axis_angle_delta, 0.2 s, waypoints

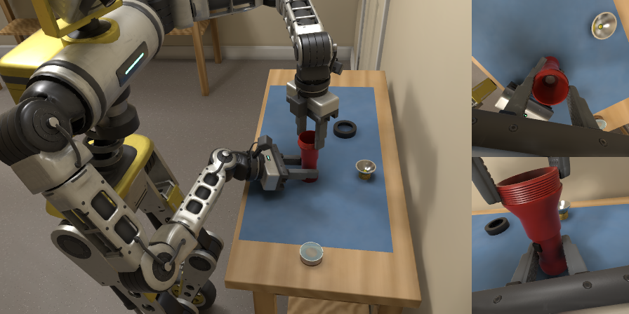R 422 125 30, 87 42 -26, 44 -90 0, 34. L 422 124 121, 0 0 -100, 75 -67 0, 50. Base. Camera 519 -628 725, -26 71 -65, 96 27 -8

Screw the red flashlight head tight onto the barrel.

right position: 0.0 0.0 0.0; rotation: -0.24 0.62 0.74 0.1; gripper: 0.0
left position: 0.0 0.0 0.0; rotation: 0.00 0.00 -1.00 30.0; gripper: 4.0
base: 0.0 0.0 0.0
